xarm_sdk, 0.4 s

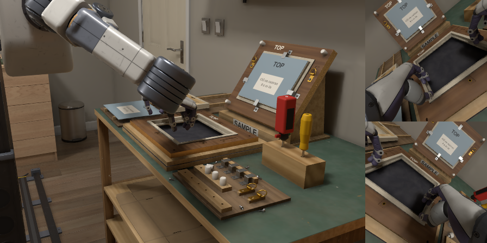R 447 -123 98, 0 9 -100, 99 11 1, 28, tips 15 25 124, 24 68 125, 6 68 125, -10 40 65, -21 39 60. L 447 87 98, 0 -10 -100, -99 13 -1, 27, tips 15 -26 125, 24 -68 125, 6 -68 125, -10 -40 66, -22 -39 59. Base. Camera -74 -1196 493, 42 85 -30, 90 -44 0
right.set_servo_cartesian([446.8, -122.7, 97.8, 179.4, -5.3, 96.4])
right.set_gripper_position(247)
right.move_thumb(14.5, 25.3, 124.2)
right.move_index(23.7, 68.4, 125.2)
right.move_middle(5.9, 68.1, 125.0)
right.move_ring(-9.8, 39.6, 65.3)
right.move_little(-21.4, 39.2, 59.5)
left.set_servo_cartesian([447.1, 87.4, 98.3, -179.1, -5.4, -97.3])
left.set_gripper_position(241)
left.move_thumb(14.9, -25.7, 124.8)
left.move_index(23.9, -67.8, 125.3)
left.move_middle(6.3, -68.0, 125.2)
left.move_ring(-10.1, -40.3, 65.9)
left.move_little(-21.6, -39.3, 58.8)
base.move(0.0, 0.0, 0.0)

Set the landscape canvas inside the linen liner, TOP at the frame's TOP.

right.set_servo_cartesian([494.1, -114.4, 99.4, 178.1, -2.7, 113.4])
right.set_gripper_position(298)
right.move_thumb(14.6, 23.4, 124.2)
right.move_index(23.7, 70.9, 125.2)
right.move_middle(5.9, 71.8, 125.0)
right.move_ring(-9.8, 40.5, 65.4)
right.move_little(-21.3, 39.2, 59.8)
left.set_servo_cartesian([495.6, 98.2, 100.2, -177.3, -2.8, -114.4])
left.set_gripper_position(306)
left.move_thumb(14.8, -22.0, 124.8)
left.move_index(23.9, -71.4, 125.3)
left.move_middle(6.3, -71.7, 125.2)
left.move_ring(-10.2, -40.0, 65.6)
left.move_little(-21.6, -39.3, 58.7)
base.move(0.0, 0.2, 0.0)
